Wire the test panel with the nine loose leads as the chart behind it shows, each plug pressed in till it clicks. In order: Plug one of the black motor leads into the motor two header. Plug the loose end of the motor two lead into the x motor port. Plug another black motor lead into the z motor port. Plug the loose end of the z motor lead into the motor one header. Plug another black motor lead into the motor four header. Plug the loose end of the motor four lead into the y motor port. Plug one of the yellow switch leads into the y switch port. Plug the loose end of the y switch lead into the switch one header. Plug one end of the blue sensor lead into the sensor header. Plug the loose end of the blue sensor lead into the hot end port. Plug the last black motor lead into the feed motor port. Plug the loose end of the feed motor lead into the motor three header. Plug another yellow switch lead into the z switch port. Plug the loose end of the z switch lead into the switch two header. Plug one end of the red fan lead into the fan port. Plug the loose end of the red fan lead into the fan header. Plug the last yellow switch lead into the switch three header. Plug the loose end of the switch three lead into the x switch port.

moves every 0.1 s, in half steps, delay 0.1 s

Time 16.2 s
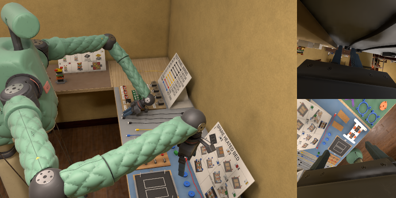C534 R539706440500600500451500413110e428664379 L458809654418557494508500400026e426694715

hold
hold
hold
hold
hold
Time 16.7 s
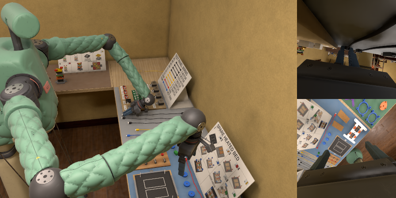C534 R539706441500600500451500413110e428664379 L458809654418557494508500400013e426694715

hold
L486478496
L476450495500500496500
L464420498500498488500e467448538
L448402498502498483500e449432551
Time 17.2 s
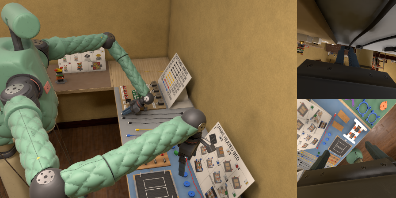C534 R539706441500600500451500413110e428664379 L456805653419558494508500400013e424691718

L438392497502498476500e429428560
L434390495502498471500e419428559
L435394496502498468500
L439394499503498466500
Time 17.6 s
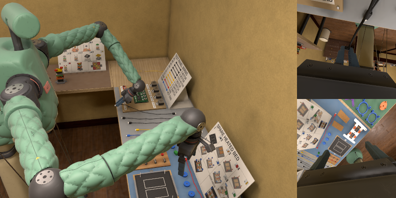C534 R539706441500600500451500413110e428664379 L444784652430571494509500400013e408675731

L461396516502496464500
L491406533504496463500
L538438552503496459500e425472526
L577480564505498458500e459486513
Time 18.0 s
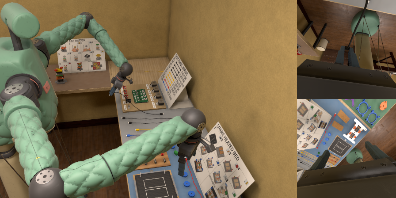C534 R539706441500600500451500413110e428664379 L436763655452587494511500401013e383664743

L598504568506498455500e475496508
L601514566507498452500e477502509
Re514502508 L602518567507496449500e481506507
L600520567507496449500e486512504
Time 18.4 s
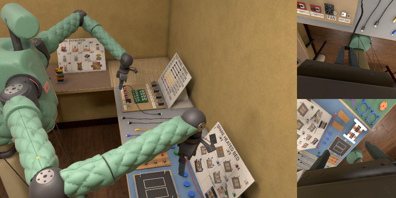C534 R539706441500600500451500413110e429664379 L455761668481598497513500401013e373663746

L600518567506496450500e490514503
L597518566508496454500
L595526574508498454500
L583538581507498457500
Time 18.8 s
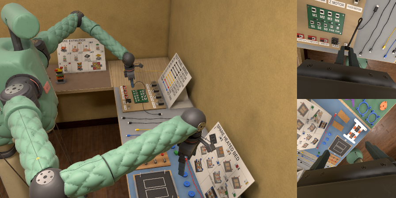C534 R539705441500600500451500413110e428665379 L476765682516599502516500401013e369665747

L565544594506498459500e484528505
Re514500508 L545554604507496461500e478528506
L516564606506498466500e471530506
L496572600506498471500
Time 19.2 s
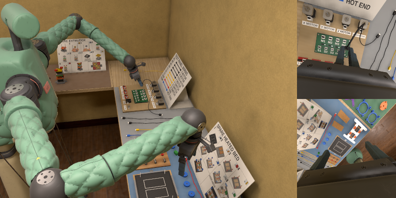C534 R539706441500600500451500413110e428665379 L490775700543590507518500402013e363671748

L489580581504498479500
L491580552
L495568526500500496500
L498552508
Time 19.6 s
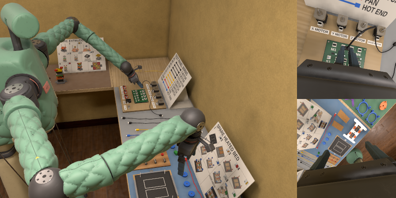C534 R538705441500600500451500413110e428665379 L490790717556583510518499402013e358677749

L497526502
L497506499
L495498499
hold
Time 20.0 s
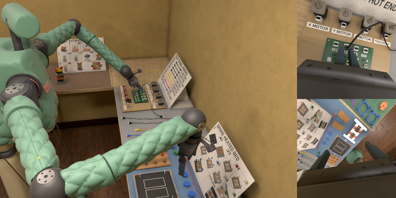C534 R539706441500600500451500413110e428665379 L490798719556582510518499402013e360680748

L497498499
hold
L499498498
L499496498
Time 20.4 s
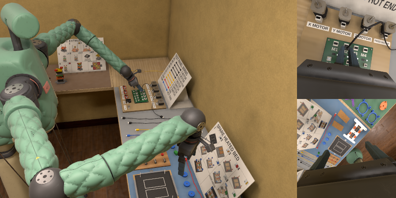C534 R539706441500600500451500413110e428665379 L489797718556582510518499402013e360680748

L499496498
hold
hold
L510504501502500499500e535500493
L519510505
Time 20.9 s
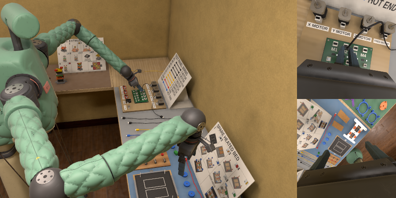C534 R539706441500600500451500413110e428665379 L490797718556582510518499402013e360680748

L516514504503502501500
L505514504
L497512499500500500500
L496512500
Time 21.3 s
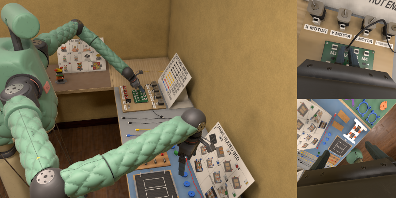C534 R539706441500600500451500413110e429665379 L493800719556582511518501402013e365681748

L496510505
L495510508
L497514499
L499514491
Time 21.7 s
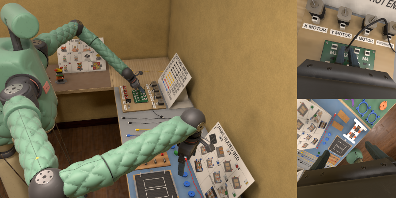C534 R539706440500600500451500413110e428665379 L493802719557581510517500402013e365682747

L498516497
L496518505
L493522504
L494524501
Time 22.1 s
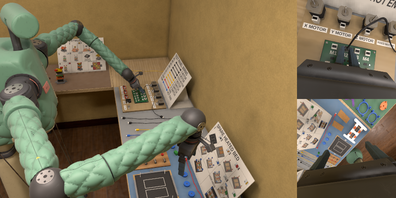C534 R539706441500600500451500413110e429665379 L493802719557581511518500402013e365682747

L495520499
L496518498
L496508498
L499498498
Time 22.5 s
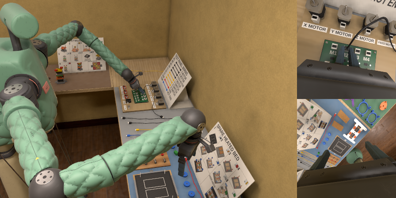C534 R539706440500600500451500413110e429665379 L492803719558581511518501402013e365683747

L499496498
hold
hold
hold
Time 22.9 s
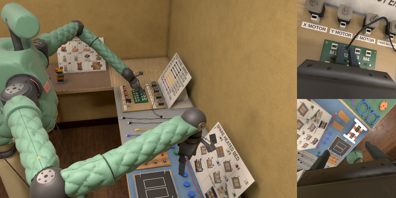C534 R539706441500600500451500413110e429665379 L493803719556582510518500402013e365682747

L499496498500500500511
hold
hold
hold
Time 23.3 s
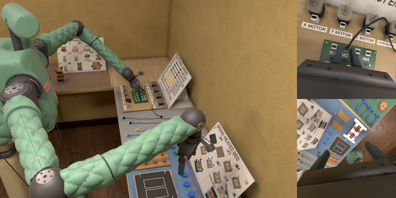C534 R539706441500600500451500413110e428665379 L493803719556582511518500402024e365682747

L494496501
L483492498
L475480496
L474452495e478478506
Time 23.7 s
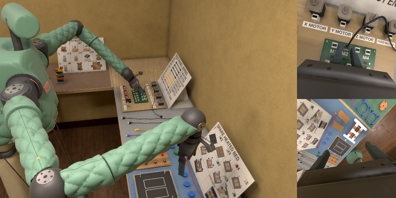C534 R539706441500600500451500413110e428665379 L491802718556582511518500402024e364682748

L480422493500504500500
L492406482500518507500
L498406473499536514500
L506424466499548519500
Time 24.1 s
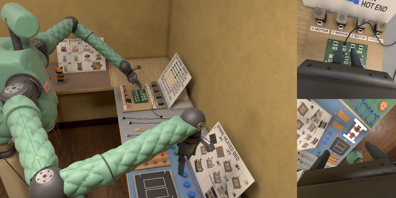C534 R539706441500600500451500413110e428665379 L488786716554584506509501400024e356676749

L507446468502554522500
L509460467504560526500
L510464462506566526500e561486490
L509470455511572526500
